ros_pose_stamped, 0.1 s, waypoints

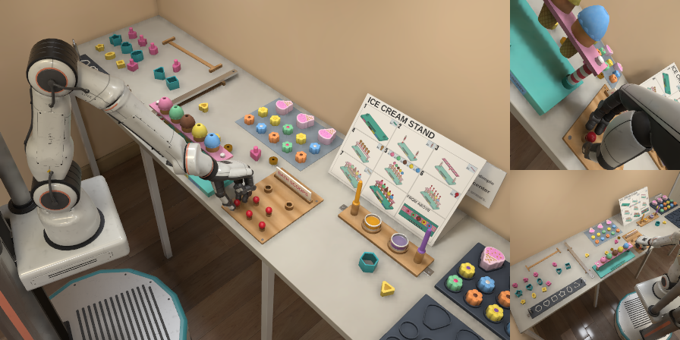R 541 -68 39, 12 -25 -96, 90 44 0, 23, tips 22 44 177, 34 87 178, 9 89 178, -14 57 94, -31 56 84. Base. Camera 152 -1036 1204, 30 64 -70, 90 -43 0
pose: {position: {x: 0.5406, y: -0.0683, z: 0.0390}, orientation: {x: 0.525, y: 0.839, z: -0.072, w: 0.119}}
gripper: {position: 0.0231}
thumb: {thumb_x: 0.0217, thumb_y: 0.0437, thumb_z: 0.1769}
index: {index_x: 0.0341, index_y: 0.0868, index_z: 0.1784}
middle: {middle_x: 0.0091, middle_y: 0.0895, middle_z: 0.1779}
ring: {ring_x: -0.0139, ring_y: 0.0572, ring_z: 0.0936}
little: {little_x: -0.0307, little_y: 0.0558, little_z: 0.0841}
base: {forward: 0.0000, left: 0.0000, turn_left: 0.000}

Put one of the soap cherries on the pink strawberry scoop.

pose: {position: {x: 0.5406, y: -0.0682, z: 0.0399}, orientation: {x: 0.530, y: 0.837, z: -0.067, w: 0.117}}
gripper: {position: 0.0104}
thumb: {thumb_x: 0.0217, thumb_y: 0.0503, thumb_z: 0.1769}
index: {index_x: 0.0336, index_y: 0.0785, index_z: 0.1785}
middle: {middle_x: 0.0091, middle_y: 0.0829, middle_z: 0.1779}
ring: {ring_x: -0.0139, ring_y: 0.0572, ring_z: 0.0938}
little: {little_x: -0.0304, little_y: 0.0558, little_z: 0.0842}
base: {forward: 0.0001, left: 0.0003, turn_left: 0.000}
